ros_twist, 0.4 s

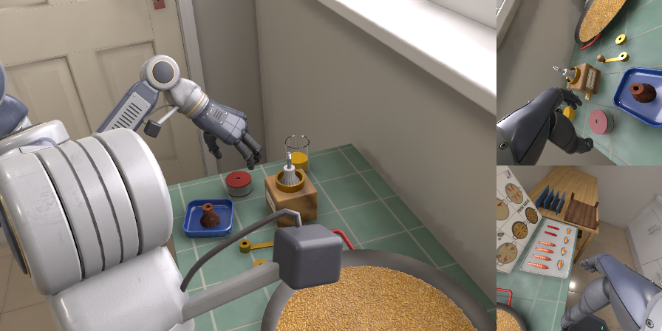R 459 -257 279, 25 18 -95, -2 -98 -19, 96, tips 15 -12 123, 21 106 124, 4 106 125, -13 107 122, -28 104 102. L 428 436 88, 15 27 -95, -88 47 0, 68, tips 15 -5 124, 24 -88 126, 6 -88 126, -10 -40 66, -21 -39 60. Base. Camera 481 -351 633, -3 81 -58, 100 -3 -8

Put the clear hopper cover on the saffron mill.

right_twist: {linear: {x: 0.000, y: 0.000, z: 0.000}, angular: {x: 0.00, y: 0.00, z: 0.00}}
right_gripper: {position: 0.096}
right_thumb: {thumb_x: 0.000, thumb_y: 0.000, thumb_z: 0.000}
right_index: {index_x: 0.000, index_y: 0.000, index_z: 0.000}
right_middle: {middle_x: 0.000, middle_y: 0.000, middle_z: 0.000}
right_ring: {ring_x: 0.000, ring_y: 0.000, ring_z: 0.000}
right_little: {little_x: 0.000, little_y: 0.000, little_z: 0.000}
left_twist: {linear: {x: 0.001, y: 0.001, z: -0.067}, angular: {x: -0.01, y: 0.00, z: 0.03}}
left_gripper: {position: 0.068}
left_thumb: {thumb_x: 0.000, thumb_y: 0.000, thumb_z: 0.000}
left_index: {index_x: 0.000, index_y: 0.000, index_z: 0.000}
left_middle: {middle_x: 0.000, middle_y: 0.000, middle_z: 0.000}
left_ring: {ring_x: 0.000, ring_y: 0.000, ring_z: 0.000}
left_little: {little_x: 0.000, little_y: 0.000, little_z: 0.000}
cmd_vel: {linear: {x: 0.000, y: 0.000}, angular: {z: 0.000}}
